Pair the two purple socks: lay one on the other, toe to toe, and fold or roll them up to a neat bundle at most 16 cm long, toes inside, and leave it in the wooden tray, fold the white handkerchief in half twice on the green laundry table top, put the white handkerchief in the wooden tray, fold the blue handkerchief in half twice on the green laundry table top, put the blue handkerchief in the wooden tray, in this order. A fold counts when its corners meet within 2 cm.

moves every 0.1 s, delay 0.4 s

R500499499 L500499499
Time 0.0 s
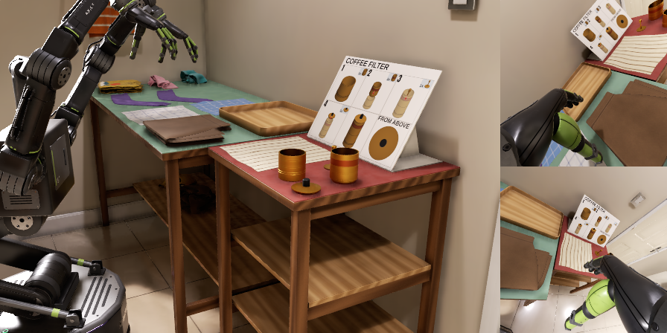C518 R430537632501600501600499507096t515488623i521606624m504606625r487607622l472604602e370541587 L436551711500600500400500493096t515512623i521394624m504394625r487393622l472396602e361552735

hold
Li501500500r500511501l500502501
Li502500500m501500500r500542494l502524507
Li502500500m502500500r502563467l506554496
Lr503549448l507560467
Ll504536455
Ll501509467
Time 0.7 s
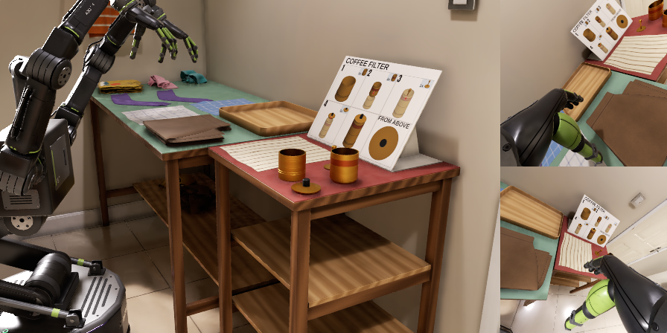C518 R430537632501600500600499507096t515488623i521606624m504606625r487607622l472604602e370541587 L436551711500600500400500494096t515512623i522395624m504394625r487412622l472404606e361552735

Lr500500496l500499486
Lr500499495l501500495
Ll501499497
Ri501500500r500489501l500498501
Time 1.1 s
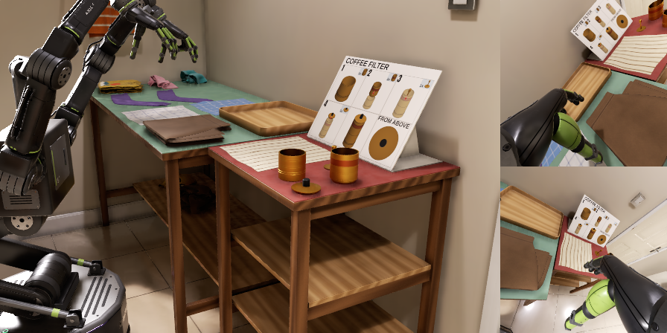C518 R430537632501600500600499507096t515488623i521606624m504606625r487607622l472604602e370541587 L436551711500600500400500493096t515512623i523394624m506394625r490461572l478463569e361552735

Ri502500500m501500500r500458494l502476507
Rm502500500r502437467l506446496
Rm502500500r503452448l507440467
Ri501500500l505464455
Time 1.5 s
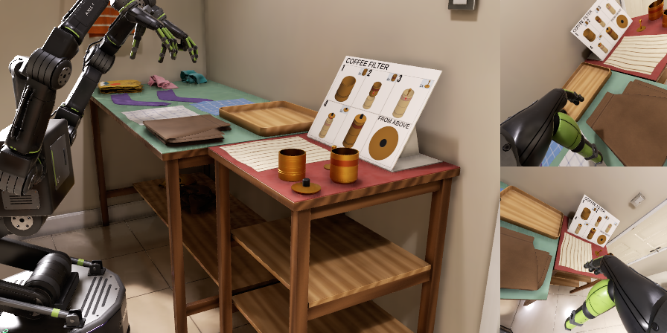C518 R430537632501600500600499507096t515488623i521606624m504606625r487604622l472604603e370541587 L436551711500600500400500494096t515512623i523394624m506394625r490460566l479461560e361552735

Rl501491467
Rl500501486
Rr500500498l500501496
R500500499r500500496l500501497
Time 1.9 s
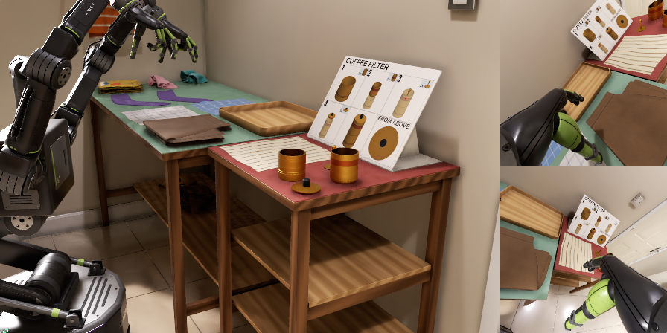C518 R430537632501600500600499507096t515488623i523605624m506606625r490540574l479537575e370541587 L436551711500600500400500494096t515512623i523394624m506394625r490460566l479461560e361552735

hold
Re500497495
L500500499
Re500494492 Le498497505
R499500499e500493490
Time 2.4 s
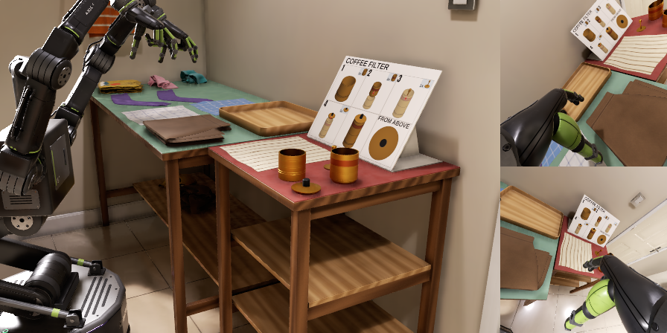C518 R430537632501600500600499507096t515488623i524605624m506606625r490540568l478539560e370541587 L436551711500600500400500494096t515512623i523394624m506394625r490460566l479461560e361552735

Re499492489 Le498495507
Re500492490 Le499495507
R500500499e500491490 Le498494507
Re500490489 Le498493508
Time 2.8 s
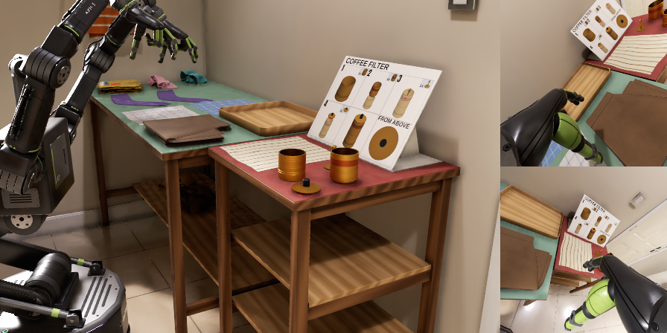C518 R430537632501600500600499507096t515488623i524605624m506606625r490540567l478539560e370538584 L436551711500600500400500493096t515512623i523394624m506394625r490460566l479461560e360550737

Re500488488 Le498493509
Re500488488 Le498492509
Re501487488 Le498491509
R500500498e501486487 Le498491510
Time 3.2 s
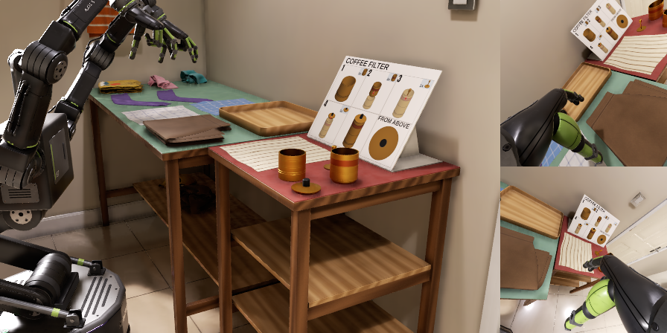C518 R430537632501600500600499507096t515488623i524605624m506606625r490540567l478539560e370534580 L436551711500600500400500493096t515512623i523394624m506394625r490460566l479461560e359548740

Re501485488 Le498490510
Re501485488 Le498490509
Re501485489 Le498489509
Re501484489 Le498488510
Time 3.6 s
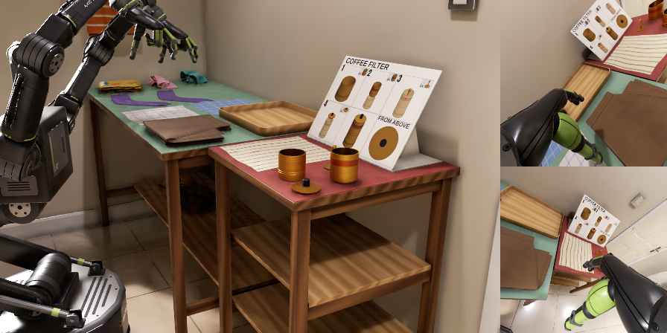C518 R430537632501600500600499507096t515488623i524605624m506606625r490540567l478539560e371529574 L436551711500600500400500493096t515512623i523394624m506394625r490460566l479461560e358544744

Re501483489 Le498488509
Re502483489 Le498488509
Re502483490 L501500499e498488509
Re502483491 Le499488508
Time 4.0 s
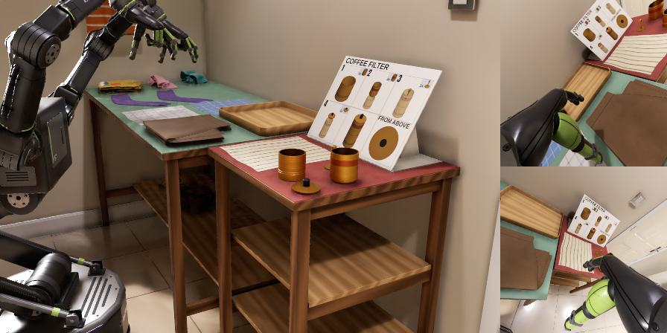C518 R430537632501600500600499507096t515488623i524605624m506606625r490540567l478539560e371522569 L436551711500600500400500494096t515512623i523394624m506394625r490460566l479461560e357539748

R499500499e502483492 Le499488508
Re502483492 Le498488507
Re502483493 Le499487507
Re502483493 Le499488507
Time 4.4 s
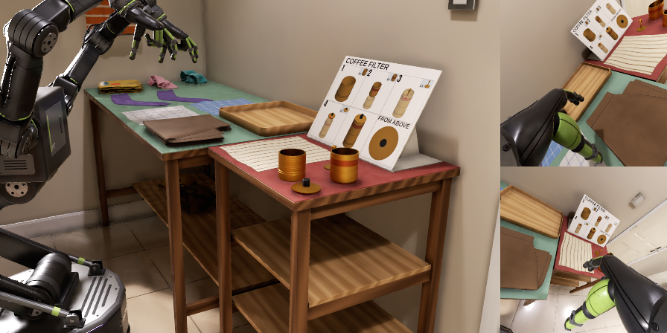C518 R430537632501600500600499507096t515488623i524605624m506606625r490540567l478539560e372516566 L436551711500600500400500493096t515512623i523394624m506394625r490460566l479461560e357535751

Re502483494 Le499487506
Re503483494 Le499488506
Re503483495 Le500487506
R500499498e503483495 Le500487505
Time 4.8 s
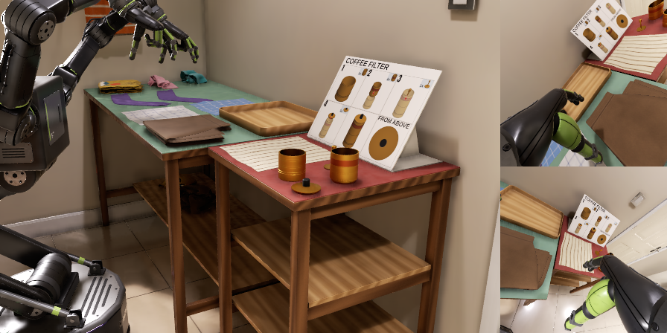C518 R430537632501600500600499507096t515488623i524605624m506606625r490540567l478539560e373507562 L436551711500600500400500494096t515512623i523394624m506394625r490460566l479461560e356528755

Re503483495 Le500487505
Re503482496 Le500487505
R499499499e503482497 Le500487505
Re503483497 L500499499e500487504
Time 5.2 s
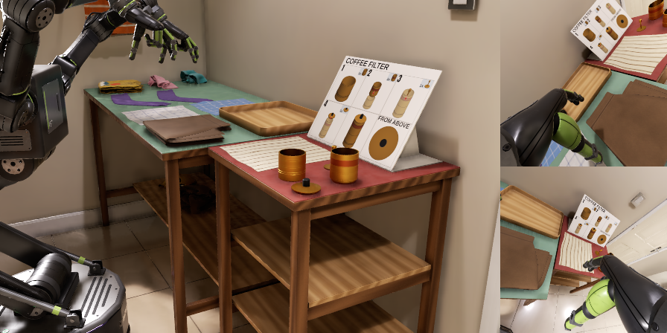C518 R430537632501600500600499507096t515488623i524605624m506606625r490540567l478539560e374501560 L436551711499600500400499494096t515512623i523394624m506394625r490460566l479461560e356524757

Re503483498 Le501487504
Re504483498 Le501487504
R499499499e504483498 Le500486504
Re504483499 Le501487503
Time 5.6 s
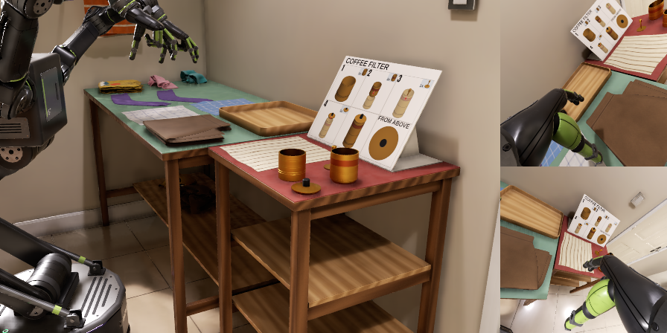C518 R430537632501600500600499507096t515488623i524605624m506606625r490540567l478539560e375492559 L436551711499600500400499493096t515512623i523394624m506394625r490460566l479461560e356517760

Re504483499 Le501487503
Re504483500 L499498499e501487503
Re504483500 Le501487503
Re505483500 Le502487503
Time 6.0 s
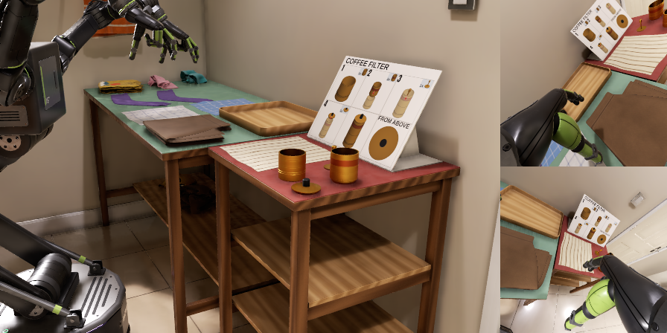C518 R430537632501600500600499507096t515488623i524605624m506606625r490540567l478539560e377484558 L437551711499600500400499494096t515512623i523394624m506394625r490460566l479461560e356511762

Re505483501 Le502486502
R499498498e505483501 Le502486502
Re505484501 Le502487502
Re505486501 Le502489502
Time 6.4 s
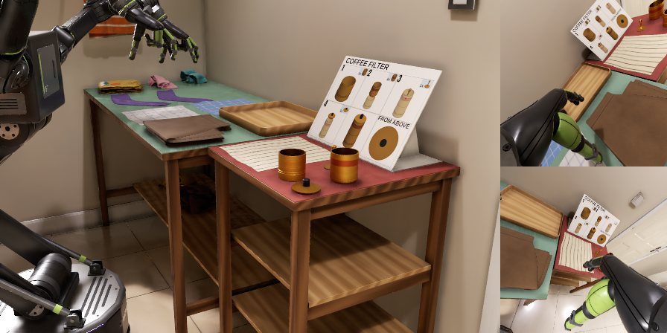C518 R430537632501600500600499507096t515488623i524605624m506606625r490540567l478539560e378479558 L437551711499600500400499494096t515512623i523394624m506394625r490460566l479461560e356507763

R498499499e504489502 L499499499e502491501
Re503491502 Le502492501
Re503491501 Le502493501
Re503492501 Le502493500
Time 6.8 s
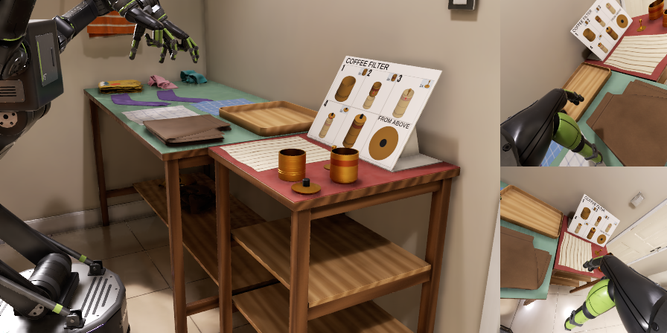C518 R430537632501600500600499507096t515488623i524605624m506606625r490540567l478539560e381470559 L437551711499600500400499494096t515512623i523394624m506394625r490460566l479461560e357500764

Re503493501 L499498499e501494500
Le501495500
hold
Re501496501 L499498499e501497500
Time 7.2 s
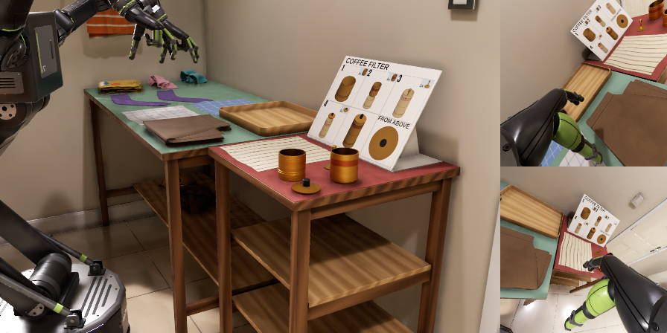C518 R430537632501600500600499507096t515488623i524605624m506606625r490540567l478539560e383466559 L437551711499600500400499494096t515512623i523394624m506394625r490460566l479461560e358497764

hold
hold
hold
hold
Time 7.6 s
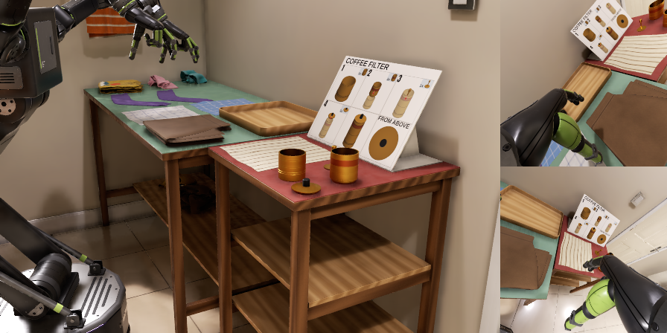C518 R430537632501600500600499507096t515488623i524605624m506606625r490540567l478539560e384464560 L437551711499600500400499494096t515512623i523394624m506394625r490460566l479461560e358495765

hold
B501504505
B503512515
B506521527
B508530538
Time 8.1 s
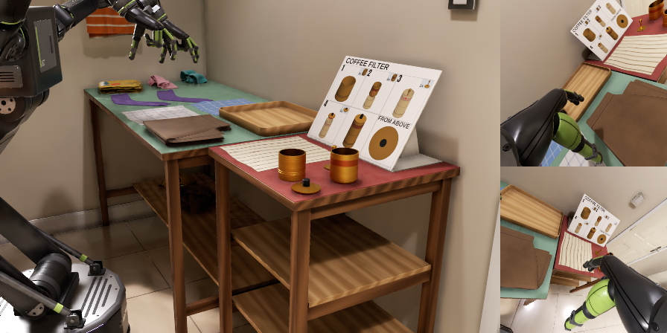C518 R430537632501600500600499507096t515488623i524605624m506606625r490540567l478539560e384464560 L437551711499600500400499494096t515512623i523394624m506394625r490460566l479461560e358495765

B509538547
B511545556
B512551563
B512555568
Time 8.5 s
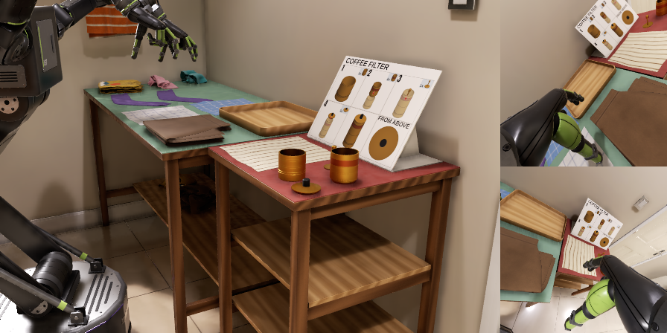C518 R431537643501600501599499513096t515488623i524605624m506606625r490540567l478539560e391464573 L433550723499600501401499488096t515512623i523394624m506394625r490460566l479461560e350495775

B512558573
B513561576
B513561576
B513560574
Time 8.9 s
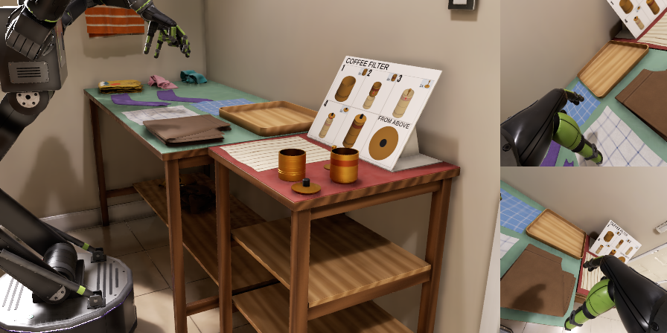C518 R433537678500600501596499527096t515488623i524605624m506606625r490540567l478539560e402464598 L423551757499600500404499473096t515512623i523394624m506394625r490460566l479461560e334495793

B512556571
L499498497501500500500 B512552566
B511547559
B510541551
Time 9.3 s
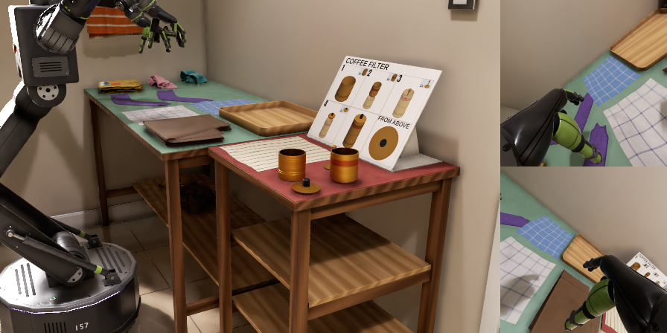C518 R424537728500600501588499548096t515488623i524605624m506606625r490540567l478539560e412464643 L396551803499600500412499452096t515512623i523394624m506394625r490460566l479461560e302495818

L502498497 B508534543
B506525532
B505517521
B503508510
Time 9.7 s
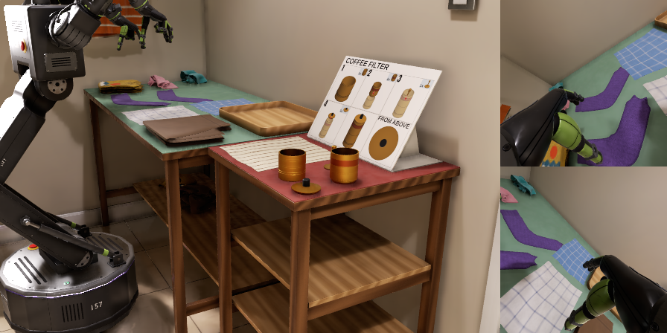C518 R404537774500600500575499566096t515488623i524605624m506606625r490540567l478539560e411464692 L361551841500600500425500434096t515512623i523394624m506394625r490460566l479461560e263495836

hold
hold
hold
hold
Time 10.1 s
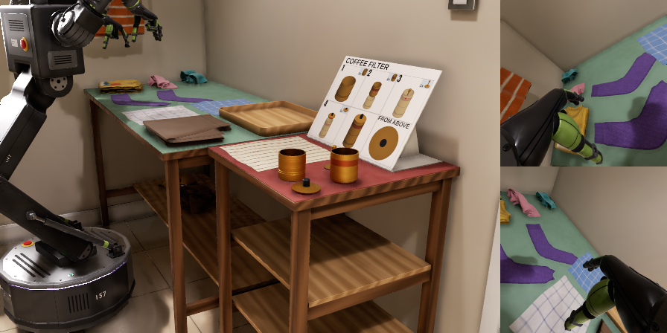C518 R394537791501600500569499573096t515488623i524605624m506606625r490540567l478539560e409464706 L345551854500600500431500428096t515512623i523394624m506394625r490460566l479461560e251494840

hold
hold
hold
hold
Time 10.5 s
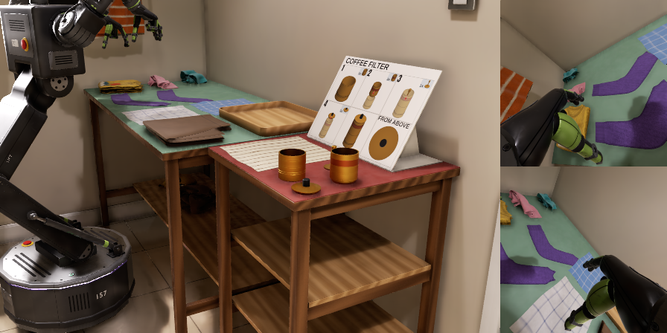C518 R395537790500600501569499573096t515488623i524605624m506606625r490540567l478539560e409464706 L346551853499600500431500428096t515512623i523394624m506394625r490460566l479461560e252495840

R512513511501497500500t500503501i500497501m500496500 L513509509501504499500t500497501i500503501m500504500e510510507
R522527525501494499500t500505502i500495502m500497501r500500499 L525519520501508499500t500495502i500505502m500503501e520513511
R527535532501492499500t500517504i499489503m500492501r500500498l501500498 L531525525501509499500t500483504i500511503m500508501r500500498l500500498
R528534532502492500500t500506502i500496501m500496500r500500499l501500500 L532524525501510498500t500494502i500504501m500504500r500500499l500500499
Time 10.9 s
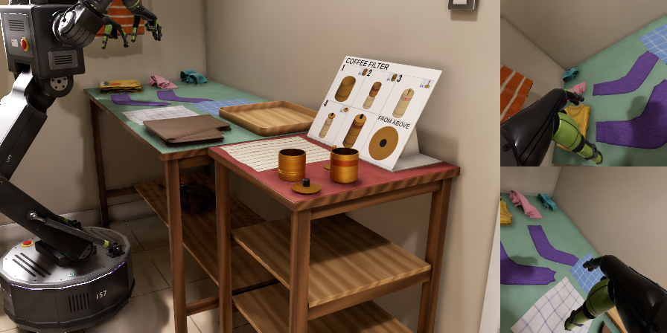C518 R394537791500600501569499573096t515488623i524605624m506606625r490540567l478539560e409464706 L345551854499600500431500428096t515512623i523394624m506394625r490460566l479461560e251495840

R527533530502493500500t500497499i500503499m500500499r500500501e521535521 L530523524501510498500t500503499i501497499m500499499r500500501l500500501
R526533528502493499500t500492498m500503499l500500501e519537521 L529522522502510498500t500508498i501492498r500500501
R526533528503493499500e515535520 L529522522502509498500l500500501
R527533530503492499500e515541519 L530523524501509498500
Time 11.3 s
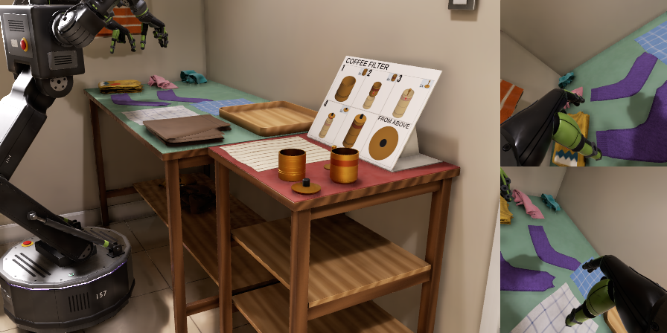C518 R403549802501600502562498579085t515498626i523596627m506600626r490540565l479539559e415474716 L356559862501600501423501436084t515502626i523404627m506400626r490460565l479461558e261500844

R527533531502492499500e511540519 L531523525501510498500
R528534531502493499500 L531524524502510498500
R527533530503493499500 L530523523502510497500
R526532530503492499500 L529522524502509497500
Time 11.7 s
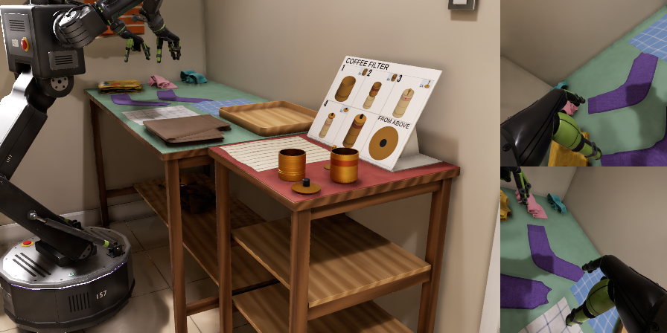C518 R415563815502600504553496585094t515492624i523599626m506602625r490540566l479539560e422490725 L369570873503600501415503448095t515508624i524398626m506398625r490460566l479461560e275505847

R525531529502493499500 L529521523502509498500
R524529527502494499500 L528520521501509498500
R517520517502496499500 L518514513501506499500
R507507506502498499500 L506506504
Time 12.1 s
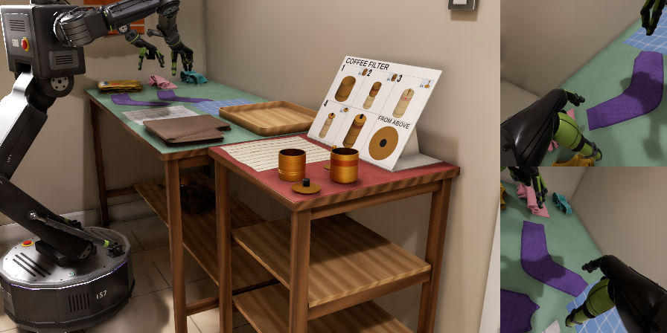C518 R427578829502600506543494590094t515492624i523599626m506602625r490540566l479539560e423505734 L382581884506600502408506461096t515508624i524398626m506398625r490460566l479461560e289517848

hold
hold
hold
hold
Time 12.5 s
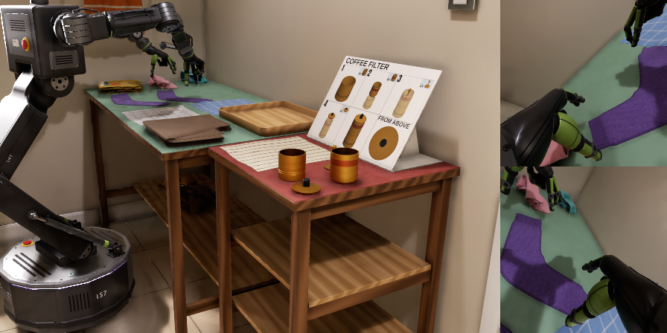C518 R435589838502600507536493593094t515492624i523599626m506602625r490540566l479539560e421516740 L392589891508600502405508470096t515508624i524398626m506398625r490460566l479461560e301527845

L501499498
L500498497
hold
hold
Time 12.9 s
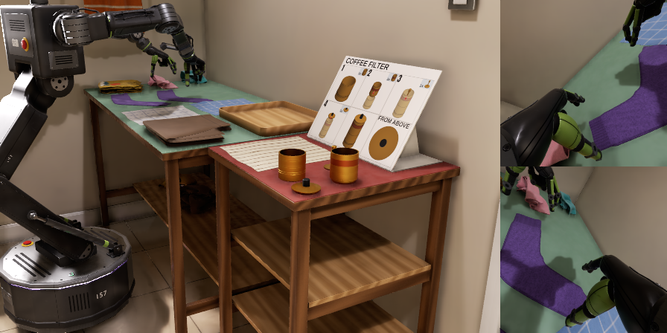C518 R436589838503600508535491593094t515492624i523599626m506602625r490540566l479539560e421516740 L392589892508600503405509471096t515508624i524398626m506398625r490460566l479461560e302528845

hold
L500498498
R501504499499500501500e497504504 L500503497
R502517499497500502500e495515508 L500516495499500503500
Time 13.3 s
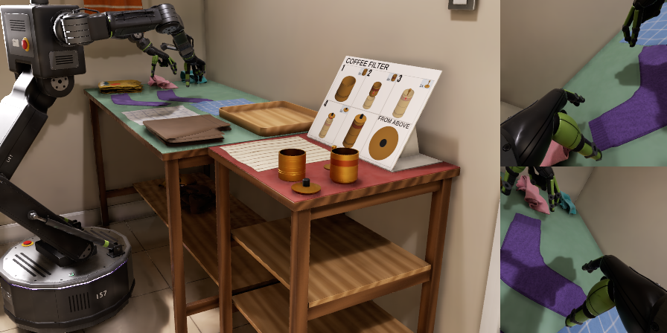C518 R436589839503600508535491593094t515492624i523599626m506602625r490540566l479539560e421516740 L392589891508600503405508471096t515508624i524398626m506398625r490460566l479461560e301527845

R503526499495499502500e493523511 L499527493498500505500
R504528498495499502500 L500528493498500505500
R504521499497500501500 L499522495499500504500
R501515498498500500500 L499515496
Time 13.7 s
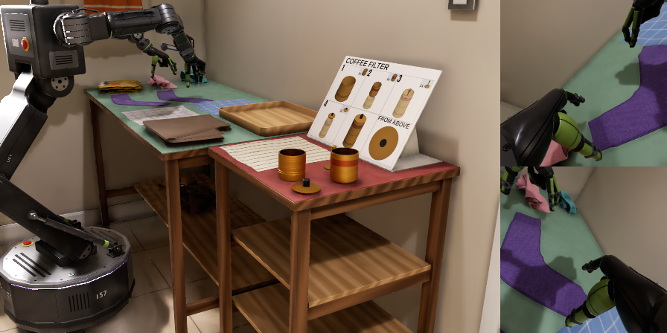C518 R436590839502600507535493593094t515492624i523599626m506602625r490540566l479539560e421517741 L392590891508600503405508471096t515508624i524398626m506398625r490460566l479461560e301528845

R500510498 L499510498501500501500
R499509498 L499508498
R499510498 L499509498
R499509499 L499509498500500500500
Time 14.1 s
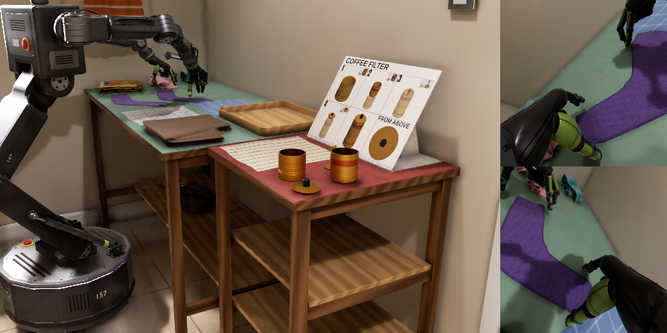C518 R438603838500600500535500594094t515492624i523599626m506602625r490540566l479539560e418527745 L392602889501600500404501470096t515508624i524398626m506398625r490460566l479461560e307534842

R499507499 L499507498
R500503499 L499503498
hold
hold
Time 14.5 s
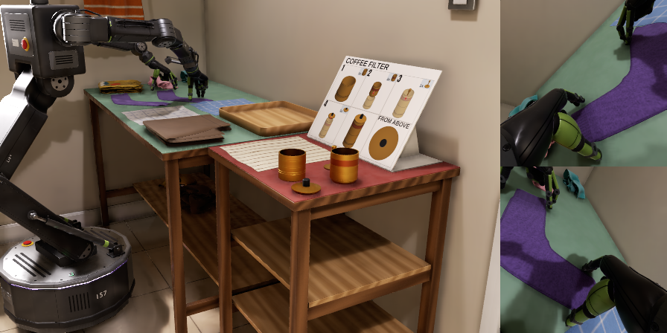C518 R438607838500600500535500594094t515492624i523599626m506602625r490540566l479539560e417530746 L392607889500600500404500471096t515508624i524398626m506398625r490460566l479461560e309537841

hold
hold
hold
L499497498
Rm500501501
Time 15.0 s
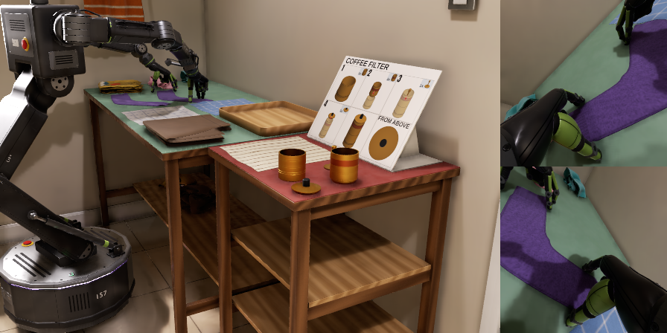C518 R438608838500600500535500594094t515492624i523599626m506602625r490540566l479539560e417531746 L392608889500600500404500471096t515508624i524398626m506398625r490460566l479461560e309538840

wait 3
R499502498
R499503498
Rm500502500
R499503497
hold
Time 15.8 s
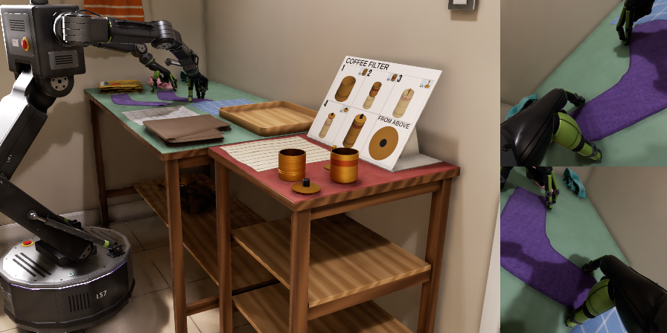C518 R438608838500600500535499594094t515492624i523599626m506602626r490540566l479539560e417531746 L391608889500600500404500471096t515508624i524398626m506398625r490460566l479461560e309538841

Rm500502500
R499503498
R499502498m500503500
L499499498
Rt500506500i500499499m500495500 Lt500494500i500504500m500506500
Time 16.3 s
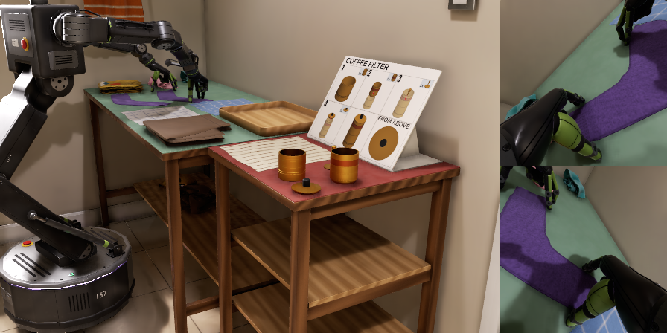C518 R438608839501600501535498594094t515492624i523599626m506601625r490540566l479539560e417531746 L391608889500600500404500471096t515508624i524398626m506398625r490460566l479461560e309538840

Rt500512500i500493499m500488500 Lt500488500i500510500m500512500
Rt500512500 Lt500488500i500510499m500512500
Rt500511500i501495499m500487501 Lt500489500i500510499m500512500
Rt500505500i501492499m500494500 Lt500495500i500504500m500505500
Rt500504500i500497500m500495500 Lm501500500
Ri500497500m500495500 Lt500492500i500504501m500503500r500500499l500500499
